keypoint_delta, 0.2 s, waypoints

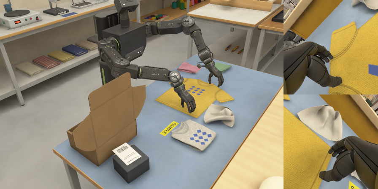R 229 847 1146, 0 100 0, 76 0 -65, 48, tips 13 9 104, 18 70 105, 3 70 105, -11 70 102, -23 72 92. L 442 846 1397, 0 100 0, -77 0 64, 48, tips 12 -9 104, 18 -70 105, 3 -70 105, -10 -70 102, -23 -72 92. Base. Camera 882, -2 55 84, 100 4 0

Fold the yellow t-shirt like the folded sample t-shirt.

R500516500503500497497500503t500500500i500499500m500499500r500500500 L500518500503500497497500503t500499500i500501500m500500500r500500500 B500499500
